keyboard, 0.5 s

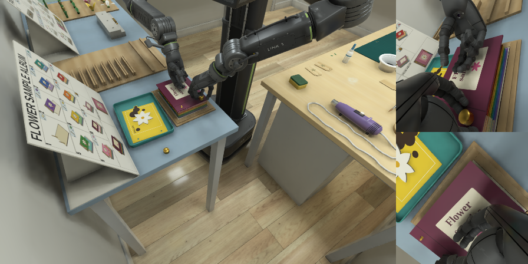R -55 482 629, 49 22 -84, -11 98 18, 18, tips 13 24 104, 20 55 105, 5 55 106, -8 34 56, -18 33 50. L 17 509 588, 2 100 0, 99 -2 -16, 28, tips 13 -20 105, 19 -62 105, 6 -58 105, -8 -33 54, -18 -33 49. Base. Camera 1368, 1 77 64, 100 -1 0

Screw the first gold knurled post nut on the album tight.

R> z4 L> a1 r1 q15 x1 index 1 4 1 middle 0 -1 0 little 0 0 1
